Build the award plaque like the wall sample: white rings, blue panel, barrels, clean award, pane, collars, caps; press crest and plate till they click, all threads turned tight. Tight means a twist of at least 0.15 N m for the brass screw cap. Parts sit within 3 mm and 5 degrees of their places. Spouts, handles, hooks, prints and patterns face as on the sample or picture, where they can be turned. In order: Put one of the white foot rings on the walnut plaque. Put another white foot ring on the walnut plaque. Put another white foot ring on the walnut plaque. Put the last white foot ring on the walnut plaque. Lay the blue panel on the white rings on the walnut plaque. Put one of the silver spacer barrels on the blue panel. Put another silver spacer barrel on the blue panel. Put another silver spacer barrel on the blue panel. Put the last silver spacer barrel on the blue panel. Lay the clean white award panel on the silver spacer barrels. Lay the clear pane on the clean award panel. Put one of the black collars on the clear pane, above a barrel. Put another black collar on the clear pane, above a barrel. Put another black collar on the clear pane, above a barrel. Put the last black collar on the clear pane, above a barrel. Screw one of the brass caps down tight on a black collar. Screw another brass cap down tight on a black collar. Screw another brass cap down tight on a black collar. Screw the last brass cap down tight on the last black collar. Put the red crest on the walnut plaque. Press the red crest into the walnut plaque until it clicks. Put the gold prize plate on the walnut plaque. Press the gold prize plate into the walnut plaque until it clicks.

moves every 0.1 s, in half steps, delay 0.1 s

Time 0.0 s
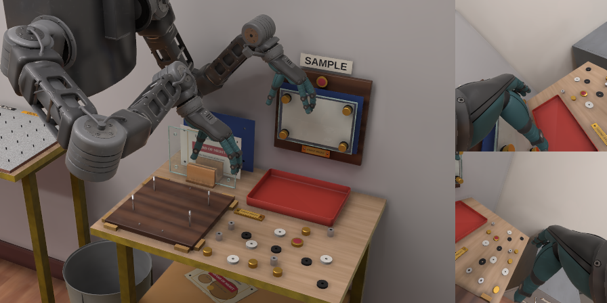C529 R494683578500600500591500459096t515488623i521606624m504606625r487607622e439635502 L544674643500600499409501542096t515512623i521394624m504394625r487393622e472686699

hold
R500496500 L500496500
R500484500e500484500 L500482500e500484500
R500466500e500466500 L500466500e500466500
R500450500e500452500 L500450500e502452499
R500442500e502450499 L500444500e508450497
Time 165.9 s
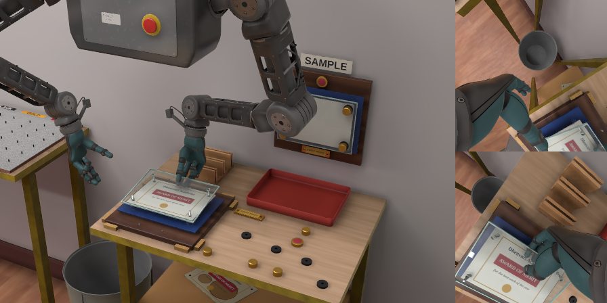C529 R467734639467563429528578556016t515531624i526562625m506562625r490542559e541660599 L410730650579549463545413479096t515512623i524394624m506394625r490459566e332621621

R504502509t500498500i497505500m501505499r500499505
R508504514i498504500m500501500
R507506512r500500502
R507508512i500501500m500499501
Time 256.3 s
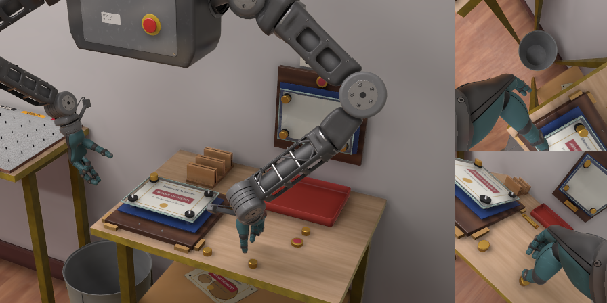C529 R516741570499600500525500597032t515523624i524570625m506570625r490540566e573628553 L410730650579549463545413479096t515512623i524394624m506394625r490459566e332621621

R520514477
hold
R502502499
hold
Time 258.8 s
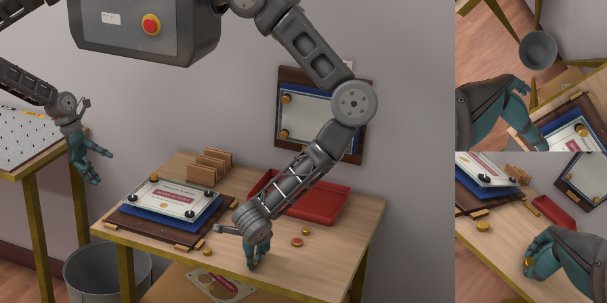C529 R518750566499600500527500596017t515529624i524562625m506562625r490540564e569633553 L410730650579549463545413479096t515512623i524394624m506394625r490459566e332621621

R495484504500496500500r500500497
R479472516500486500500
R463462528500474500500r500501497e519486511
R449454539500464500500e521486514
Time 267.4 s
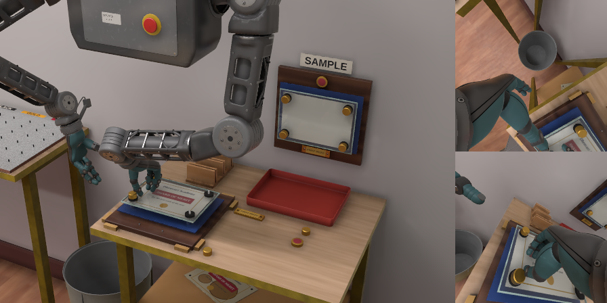C529 R442735626500600500562500579023t513531623i524569625m506570625r490540566e508663573 L411730651579549463544413479096t515512623i524394624m506394625r490459566e332621621

R455498520501462502500t503492501
R467498536501462502500t506496501
R486498541501462502500t508502500
R506498538501462502500t508508500
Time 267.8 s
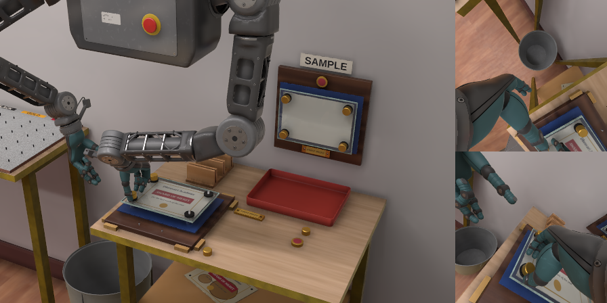C529 R434736627500600500539500592041t510513625i524569625m506570625r490540566e509664578 L410730650579549463545413479096t515512623i524394624m506394625r490459566e332621621

R522498526501462502500t504513499
R529498508502462499500t499516499
R524500489502462499500t495516499e561498514
R515504473500462497500t488509499
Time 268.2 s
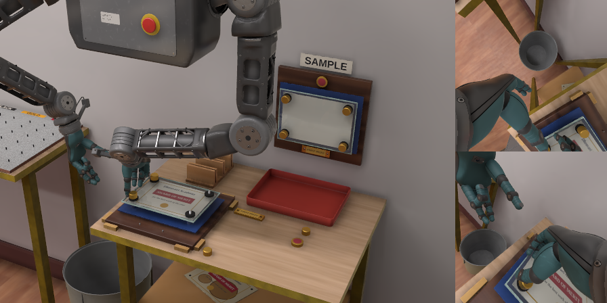C529 R435735632498600500514500599034t528521624i524569625m506570625r490540566e518664581 L409730651579550463545413479096t515512623i524394624m506394625r490459566e332621621

R493504465499460498500t486499500
R474506467499460498500t487491501
R458504482498460501500t492485503
R456504496498460501500t497479505
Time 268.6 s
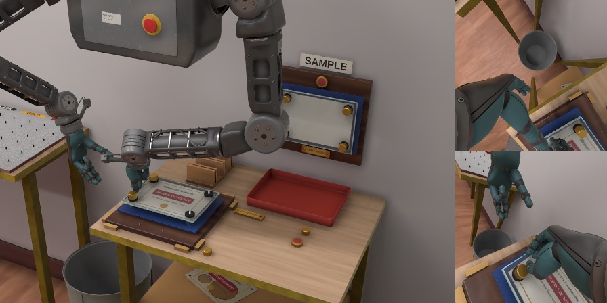C529 R435735628500600501489499599013t513542619i524569625m506570625r490540566e525664584 L410730651579549463544413479096t515512623i524394624m506394625r490459566e332621621

R465504507498460501500t502476505
R480504513498462501500t505476505e516496548
R504506512498462501500t508477504
R519506505500462500500t509481503
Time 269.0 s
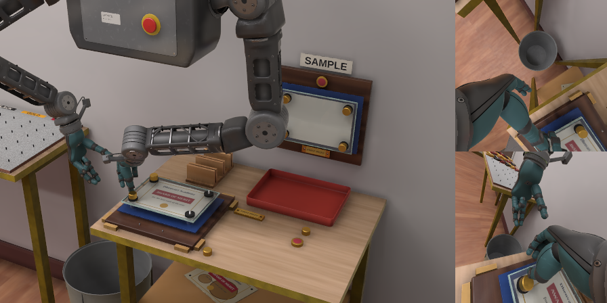C529 R429735631500600500464499593025t508529622i524569625m506570625r490540566e526664591 L410730651579549463545413479096t515512623i524394624m506394625r490459566e332621621

R527508487500462500500t506485501
R525508471500462500500t504486501
R516506455498464501500
R503500455498470501500t502501500
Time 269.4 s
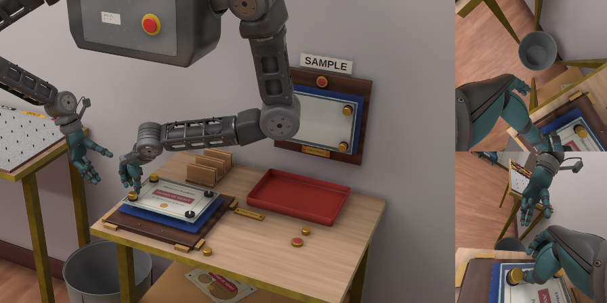C529 R434736630500600501441500581038t514516625i524569625m506570625r490540566e535661598 L410730651579549463544413479096t515512623i524394624m506394625r490459566e332621621

R500498467500480500500t499523497i499495499m500495499r500500499
R503500478500490500500t498505499i500500501m500500501e509496506
R502500486t499506500i500500501m500499501r500500501
Rt500513497i500494499m500494498r500500499
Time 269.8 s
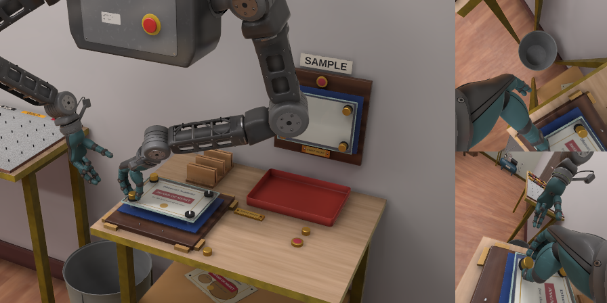C529 R434736623500600500429500571027t516525624i523567625m506567625r490540565e539660599 L410730650579549463545413479096t515512623i524394624m506394625r490459566e332621621

Rt502529491i499486496m499486495r500500497
Rt500499500i500501500m500501500r500500501
Rt499494501i500506501m500506502r500500502
Rt499493501i500506501m500507502
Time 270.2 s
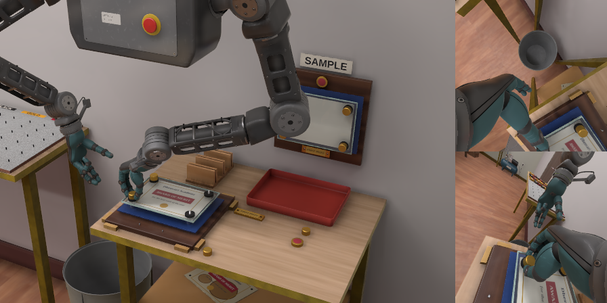C529 R435736622500600500429500571017t516531623i523563624m506563624r490540564e540660599 L410730650579549463544413479096t515512623i524394624m506394625r490459566e332621621

Rt499496501i500503500m500503501
Rt500504500i500496500m500496500
R502502499t500506500i500490500m500490500
Rt500506500i500495500m500495500
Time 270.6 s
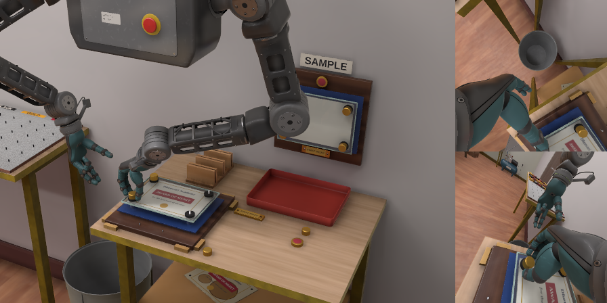C529 R434736622499600500429500571028t515525624i523568625m506568625r490540566e539660599 L410730650579549463545413479096t515512623i524394624m506394625r490459566e332621621

Rt500499500i500495500m500495500
Rt501511497i499495498m500495498r500500499
Rt503526491i498488496m499489495r500500497
R500500497500508500500t505538483i497483493m499484491
R500500500500524500500t504537483i497482493m499484491r500500497
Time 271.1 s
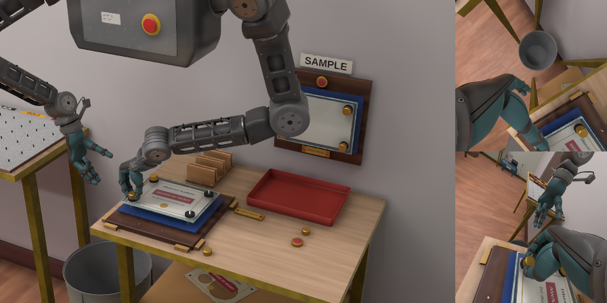C529 R434736622499600500429500571016t515530624i523561625m506561625r490540565e540660599 L410730650579549463545413479096t515512623i524394624m506394625r490459566e332621621

R500500500500544500500t504537482i497480492m500482491r500500497
R498500501500564500500t505538481i497479491m500481490e455516434
R500500500500578500500r500500497
R499500498499584498500t506536483i496482493m497482491e427514435
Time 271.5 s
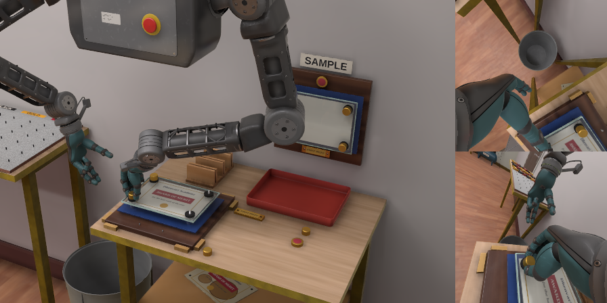C529 R435736622499600500451499587014t513531624i525560625m508561625r490540561e535662590 L410730650579549463545413479096t515512623i524394624m506394625r490459566e332621621

R499500498499578498500t509532486i496486494m496483492r500501497
R500500500499562498500t511528489i496488495m496484493
R500500500500542500500t511526491i496490496m497486494r500501498
R500500500t510524491m498486493r500501498
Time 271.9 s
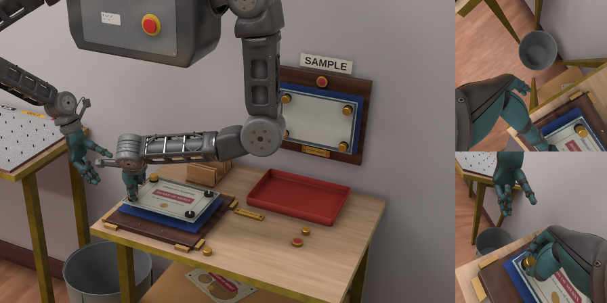C529 R434736622499600500501500600014t511532624i525559625m508562625r490541558e522664578 L410730650579549463545413479096t515512623i524394624m506394625r490459566e332621621

Rt508524491m499487494r500501499
Rm500488494r500501499
Rt505527489i498485494m500486493
Rt505530488i497484494m500485493
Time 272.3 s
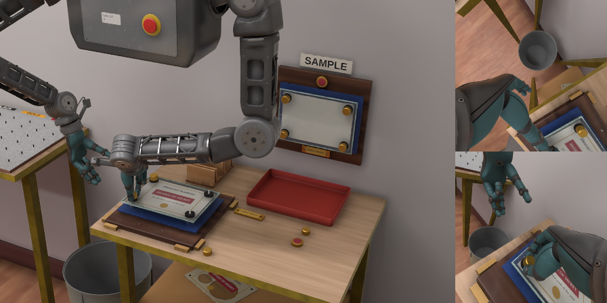C529 R435736622500600500509500600014t516531624i523561625m506560625r490542556e519664577 L410730650579549463545413479096t515512623i524394624m506394625r490459566e332621621

Rt505531487i497483494
R497500500500502500500
R497500500500512500500t504530487
R497500500498528501500t504529488i497484494m499486493
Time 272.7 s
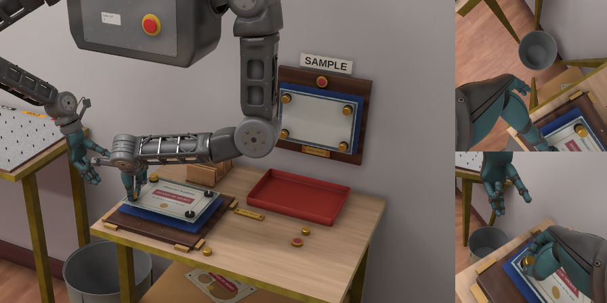C529 R435736622500600500510500600014t516531624i524561626m506560625r490543556e519664577 L410730650579549463544413479096t515512623i524394624m506394625r490459566e332621621

R498500501498552501500t504528489i497485494e446498486
R498500501500570500500t505527489i497486494m499486493
R498500501500582500500t505526490m499487494
R498500501500584500500i497487495
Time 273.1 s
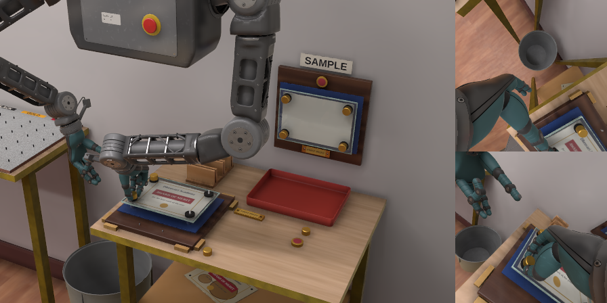C529 R435736622499600500540500592014t515531624i524560625m506560625r490543556e510663574 L410730650579549463545413479096t515512623i524394624m506394625r490459566e332621621

R498500501499572498500t506527489i497486495
R498500501499556498500
R498500501500532500500
R498500501500514500500
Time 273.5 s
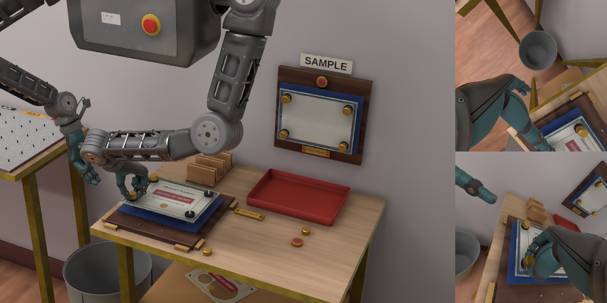C529 R434736622500600500579500562014t515531624i524561625m505560625r490543556e494660571 L410730650579549463545413479096t515512623i524394624m506394625r490459566e332621621

Rt505527489i497484494
hold
hold
hold
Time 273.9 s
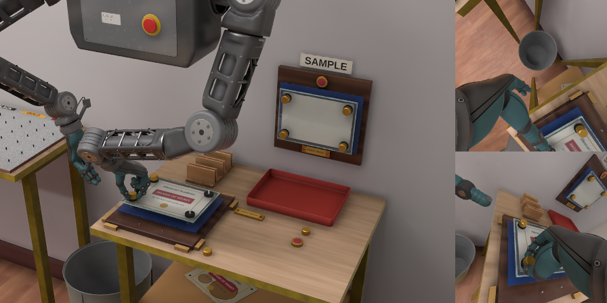C529 R434736622500600500583500556013t515532624i525560625m505560625r490543556e492660571 L410730650579549463545413479096t515512623i524394624m506394625r490459566e332621621

hold
Rt504523492i496487495m501489495
R498498501501500502500t501510497i498494498m501495498
Rt500499500i500501500m500501500
R498500501501496502500t500498500i501502500m499503500e509504506
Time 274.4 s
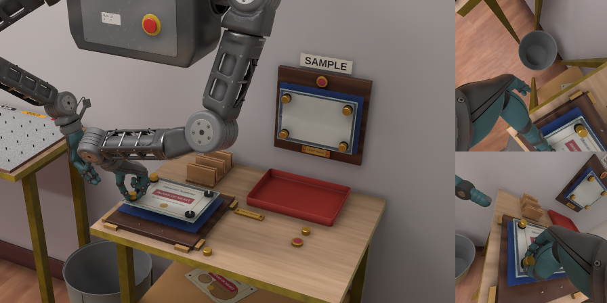C529 R434736622500600501583500556015t515531624i524561625m505560625r490543556e492660571 L410730650579549463545413479096t515512623i524394624m506394625r490459566e332621621

R500500503498480501500t500496500i501504500m499505500
R501500502500458500500t500493500i500507500m500508500r500499504
R500500500500432500500t500495500i499506500m501507500r500497506
R502500499500412500500t500498500m502504500r500498508e595516513
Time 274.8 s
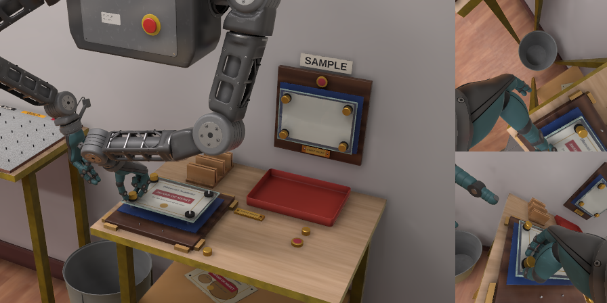C529 R434736623500600501570500571027t515525624i525568626m504567625r490542558e496661572 L410730651579549463545413479096t515512623i524394624m506394625r490459566e332621621

R503500500500402500500
R503500500500398500500r500500504
R502502499500398500500e608504546
R500500500500398500500
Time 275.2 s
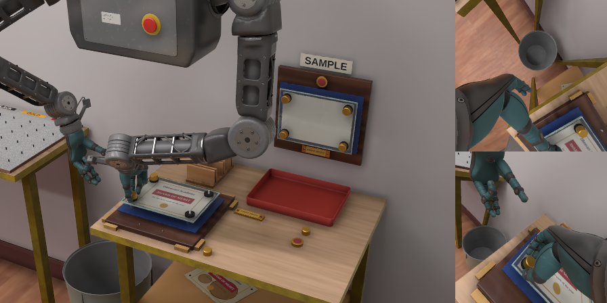C529 R434735622500600500510500599030t515524624i524569626m506570625r490540565e516664576 L410730650579549463545413479096t515512623i524394624m506394625r490459566e332621621

R502500503500398500500e595490576
R501498502500402500500t500505500i500493500m500494500
R501500502500418503500t500504500i499497500m500498500e563482583
R500500500498440501500t502517496i499491498m500492497r500500499
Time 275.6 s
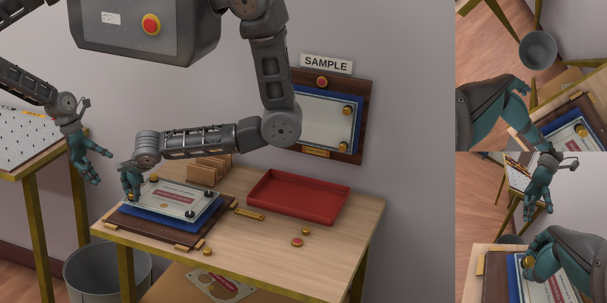C529 R435735622501600501445499583025t515527624i524566626m506567625r490540566e534662589 L410730650579549463545413479096t515512623i524394624m506394625r490459566e332621621

R498500501498468501500t500504500i500494500m500495500r500500501
Rt500497501i500501500
Rt500510497i499495498m500497499r500500499
Rt503528489i498488495m499491495r500500497
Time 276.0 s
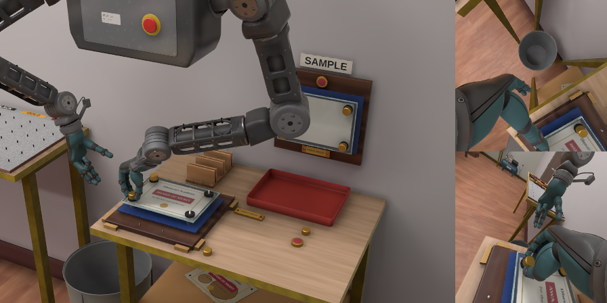C529 R435735622500600501429499571019t515529624i524563625m506563625r490540566e540660598 L410730650579549463545413479096t515512623i524394624m506394625r490459566e332621621

R500500500500502500500t503532487i498486495m499489494
R498500501500506500500t503527489i498488496m500490495r500500497
R498500501500518500500t503530487i498485495m500487494r500500497
R498500501500534500500t504534484i497483494m500485493
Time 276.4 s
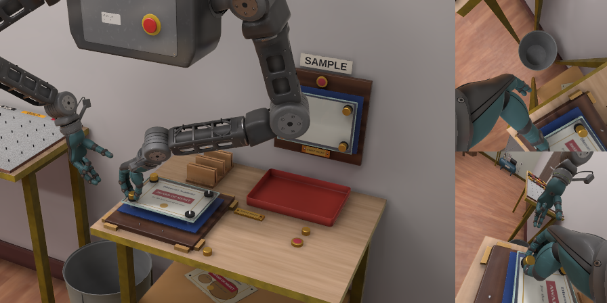C529 R435736622500600500431500573015t516532624i524562625m506562624r490540562e539660597 L410730650579549463545413479096t515512623i524394624m506394625r490459566e332621621

R498500501500556500500t504537481i497481493m499483492r500501497e463514442
R498500501500574500500t506538480
R500500503500582500500r500501497
R500500503500582500500r500501497e425508441
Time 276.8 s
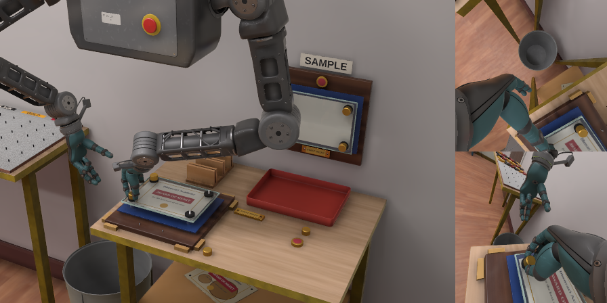C529 R434736622499600500465500594013t512533623i525560625m505562624r490541559e533663587 L410730650579549463545413479096t515512623i524394624m506394625r490459566e332621621

R500500503500568500500
R500498503502552499500r500501499
R500498503499528498500t510535482i495484493r500501499
R501500504499512498500
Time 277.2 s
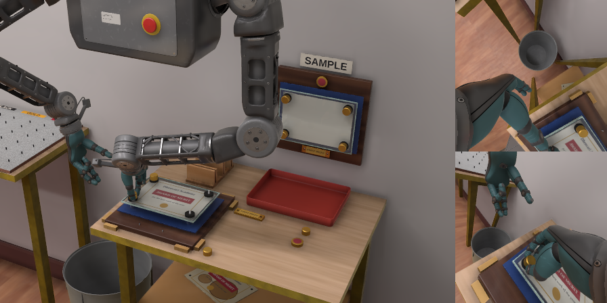C529 R434736622499600501508499600012t511534623i526560625m504562624r490542556e520664577 L410730650579549463545413479096t515512623i524394624m506394625r490459566e332621621

Rt510531486i496485494m501486493
Rt510534483i496483493m501484492
hold
hold
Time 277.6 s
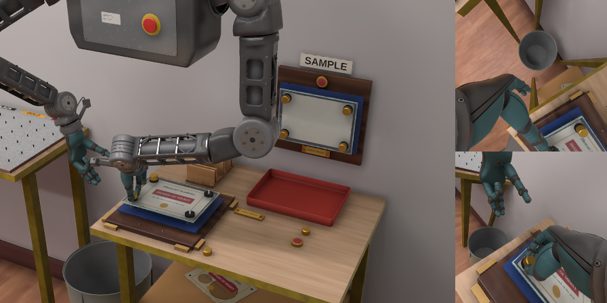C529 R434736622499600501510499599013t514533623i524561625m505562624r490543556e519664576 L410730650579549463545413479096t515512623i524394624m506394625r490459566e332621621

Rm500485492
R500500503500502500500
R498500501500516500500
R498500501500534500500t507536482i497481492m500484492
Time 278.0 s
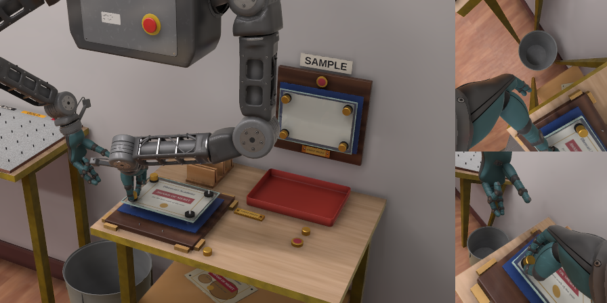C529 R434736622499600501512499599014t515533623i523562625m505561624r490543556e518664576 L410730650579549463545413479096t515512623i524394624m506394625r490459566e332621621

R498500501498552501500e445498484
R498500501498560501500
R498500501497552500500
R500500500499538498500
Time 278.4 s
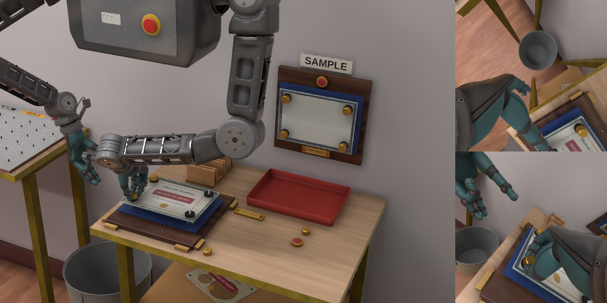C529 R434736622499600501545500589013t515533623i524562625m504561624r490543556e509663573 L410730650579549463545413479096t515512623i524394624m506394625r490459566e332621621

R500500500500520500500
hold
hold
hold
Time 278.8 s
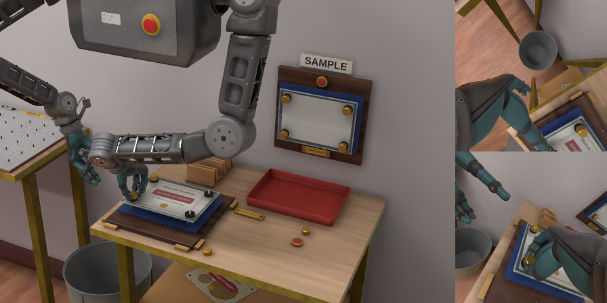C529 R434736622500600501556499583013t515533623i524562625m504561624r490543556e503662571 L410730650579549463545413479096t515512623i524394624m506394625r490459566e332621621

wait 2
R500500500498516501500
R498500501498534501500
R498500501498562501500
R498500501500578500500e422482507
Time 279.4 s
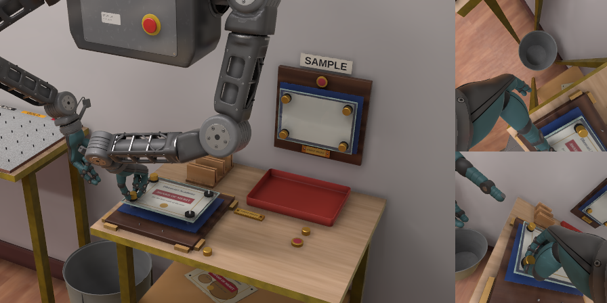C529 R434736622499600501568500573013t515533623i524562625m504561624r490543556e500662571 L410730650579549463545413479096t515512623i524394624m506394625r490459566e332621621

R498500501500570500500
R500500500498538501500
R500500500498512501500
Rt506535482
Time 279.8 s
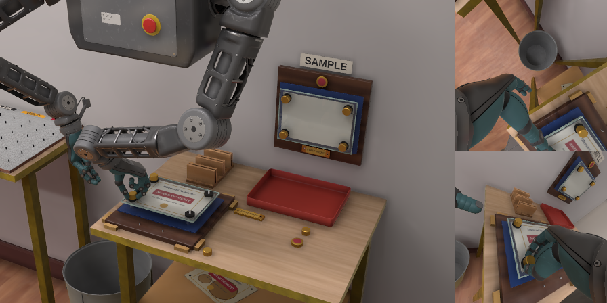C529 R434736622499600501591500542013t516533623i524562625m504561624r490543556e488659572 L410730650579549463545413479096t515512623i524394624m506394625r490459566e332621621

hold
hold
hold
hold
hold
hold
hold
hold
hold
hold
hold
hold
Rt505535482
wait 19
Rt504535482i496480492m501484491
hold
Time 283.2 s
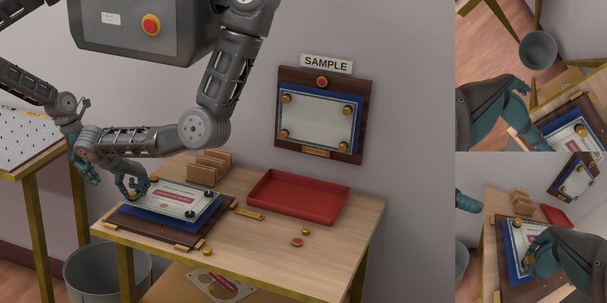C529 R434736622500600501591500542013t515533623i524562625m504561624r490543556e488658572 L410730650579549463545413479096t515512623i524394624m506394625r490459566e332621621

hold
hold
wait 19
Rt503536482m501483491
hold
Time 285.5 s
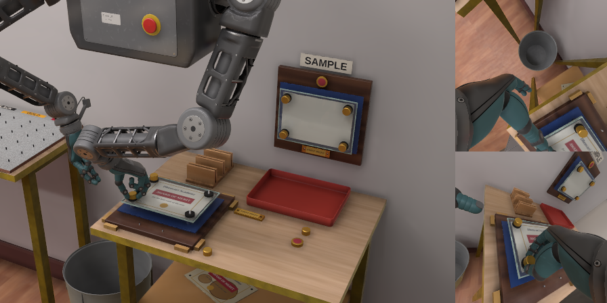C529 R434736622500600501591500542014t515533623i522562625m504561624r490543556e488658572 L410730650579549463545413479096t515512623i524394624m506394625r490459566e332621621

hold
Rt503535482i498480492
Rt502528488i498484494m501487493
hold
